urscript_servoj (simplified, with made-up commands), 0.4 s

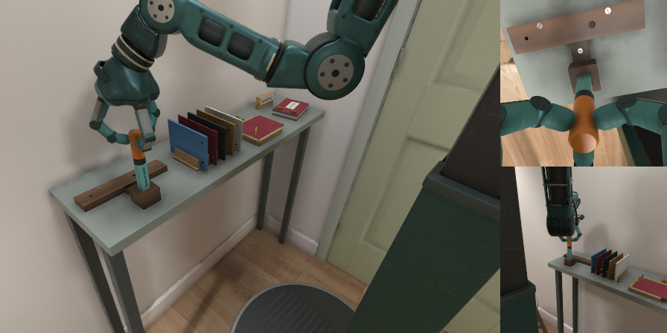R joints -43 7 103 10 -70 166, 364 289 139, 1 1 -100, -54 -84 -2, 18, tips 0 -17 133, 15 9 134, -15 9 134. Torso joints 830. Base. Camera -99 470 412, 56 -61 -55, -70 -71 8
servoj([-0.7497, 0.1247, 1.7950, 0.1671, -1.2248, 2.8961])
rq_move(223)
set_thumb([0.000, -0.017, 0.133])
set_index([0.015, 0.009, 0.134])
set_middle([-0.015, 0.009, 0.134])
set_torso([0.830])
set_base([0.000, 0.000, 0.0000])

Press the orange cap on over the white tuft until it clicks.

servoj([-0.7512, 0.1267, 1.8076, 0.1620, -1.2580, 2.9022])
rq_move(250)
set_thumb([0.000, -0.001, 0.123])
set_index([-0.007, -0.007, 0.114])
set_middle([0.007, -0.007, 0.114])
set_base([0.000, 0.000, -0.0001])
